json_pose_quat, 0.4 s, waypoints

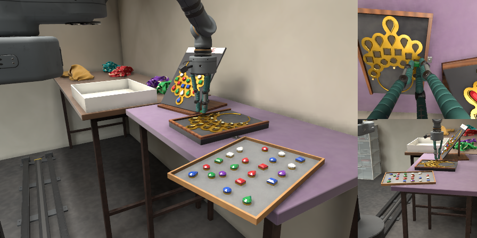R 650 166 57, -2 0 -100, -72 70 1, 19. Camera 98 -652 325, 46 84 -30, 87 -49 -3
{"arm": {"position": [0.650, 0.166, 0.057], "rotation": [0.007, 0.389, -0.921, -0.004], "gripper": 0.019}}

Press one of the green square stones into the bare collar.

{"arm": {"position": [0.653, 0.166, 0.043], "rotation": [0.005, 0.386, -0.923, -0.003], "gripper": 0.013}}
